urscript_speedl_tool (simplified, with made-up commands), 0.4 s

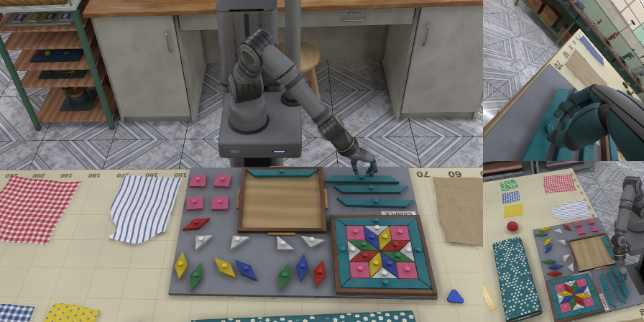R 299 1219 1138, 0 100 0, 98 0 -19, 19, tips 12 24 104, 20 55 105, 6 55 106. Base. Camera 1270, -5 71 70, 100 7 0

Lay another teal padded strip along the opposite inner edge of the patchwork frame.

speedl(in_tool([0.000, 0.001, 0.035, 0.00, 0.00, 0.00]), a=5)
rq_move(194)
set_thumb([0.000, 0.000, 0.000])
set_index([0.000, 0.000, 0.000])
set_middle([0.000, 0.000, 0.000])
set_base([0.000, 0.000, 0.000])
